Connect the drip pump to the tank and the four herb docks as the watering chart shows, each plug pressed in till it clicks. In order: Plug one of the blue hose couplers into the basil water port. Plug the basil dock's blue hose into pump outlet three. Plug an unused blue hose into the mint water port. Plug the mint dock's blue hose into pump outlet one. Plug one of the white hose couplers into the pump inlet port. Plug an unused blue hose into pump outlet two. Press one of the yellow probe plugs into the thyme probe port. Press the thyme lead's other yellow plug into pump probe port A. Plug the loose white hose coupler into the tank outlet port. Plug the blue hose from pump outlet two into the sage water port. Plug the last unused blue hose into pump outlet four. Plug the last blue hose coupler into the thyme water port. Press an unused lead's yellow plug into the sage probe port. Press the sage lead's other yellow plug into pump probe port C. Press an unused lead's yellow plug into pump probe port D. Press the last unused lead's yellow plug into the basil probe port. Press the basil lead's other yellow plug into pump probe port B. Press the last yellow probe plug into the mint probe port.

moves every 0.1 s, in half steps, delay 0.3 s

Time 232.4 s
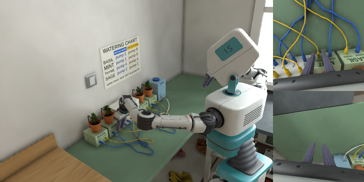C526 R629704668472588538419500442028e716672630 L458730571474594521437500422029e502661488

L551438459504500505533
L553442455506500506500
L556446455506500506500
L557450453505500508500
L555460456504500505500
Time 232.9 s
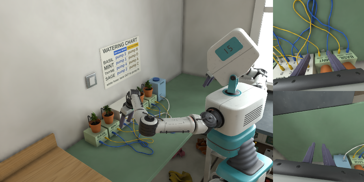C526 R629704668472588538419500442028e716672630 L471713561469591526437501422070e506660470

L547468461504498505500
L534478472
L522488483500500500500
L510496492
L502498497500500500500
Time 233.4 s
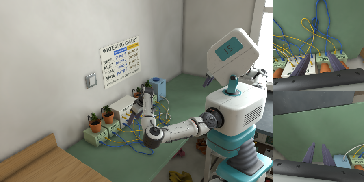C526 R629704668472588538419500442028e716672630 L485702550463588530438500422070e510665458

L500500500
hold
hold
hold
hold
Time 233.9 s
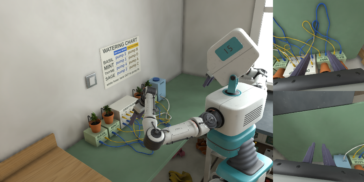C526 R629704668472588538419500442028e716672630 L486701549463588530438500422070e510665457

hold
hold
hold
hold
hold
